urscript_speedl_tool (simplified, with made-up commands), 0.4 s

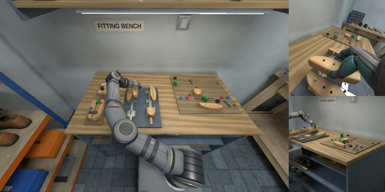R -67 516 534, 1 87 49, 100 -1 -1, 38, tips 13 13 105, 18 63 105, 3 64 105. Base. Head 0 49. Camera 623, 0 76 65, 100 0 0

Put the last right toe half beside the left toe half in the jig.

speedl(in_tool([-0.008, 0.002, 0.010, 0.00, -0.01, 0.00]), a=5)
rq_move(180)
set_thumb([0.000, 0.000, 0.000])
set_index([0.000, 0.000, 0.000])
set_middle([0.000, 0.000, 0.000])
set_base([0.000, 0.000, 0.000])
set_head([0.00, 0.00])
